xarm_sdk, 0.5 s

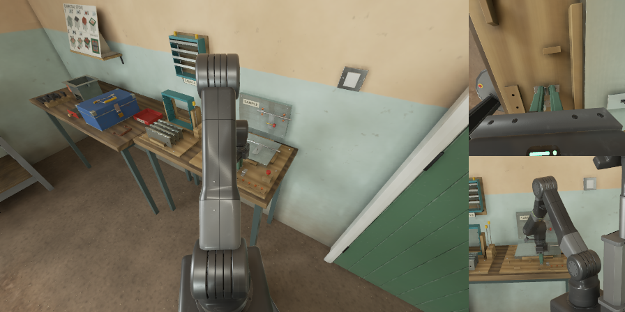R 575 -122 15, 0 0 -100, 74 -68 0, 11. Base. Camera -85 -11 698, 73 -10 -68, -13 -99 0
arm.set_servo_cartesian([575.0, -122.0, 14.7, -180.0, 0.1, 47.5])
arm.set_gripper_position(85)
base.move(0.0, 0.0, 0.0)

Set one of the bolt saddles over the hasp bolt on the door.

arm.set_servo_cartesian([603.8, -137.9, 58.8, -180.0, 0.0, 48.0])
arm.set_gripper_position(1)
